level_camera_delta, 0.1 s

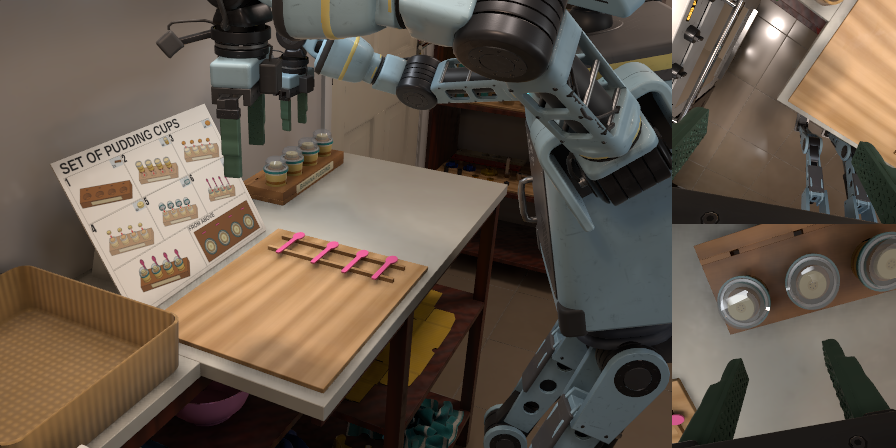R -86 517 1647, 1 100 0, 48 -1 88, 58. L -106 308 857, 1 100 0, 13 0 99, 110. Base. Camera 1560, 1 43 90, 100 -2 0

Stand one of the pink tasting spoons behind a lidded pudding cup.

R501497501500500501500 L502497500500500500500 B500500500
